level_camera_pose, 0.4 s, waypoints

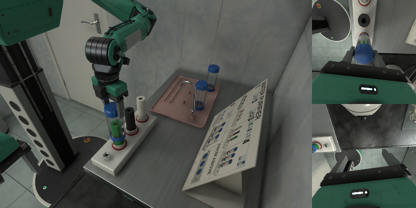R -289 364 172, 0 100 0, -38 0 -93, 110. L -144 411 475, -1 100 1, 79 1 -61, 58. Base. Camera 1429, 0 63 78, 100 1 0
R428591293500600500462500407110 L464603369499600501579501439058 B500500500

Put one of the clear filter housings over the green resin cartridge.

L464609369499600500579501439048
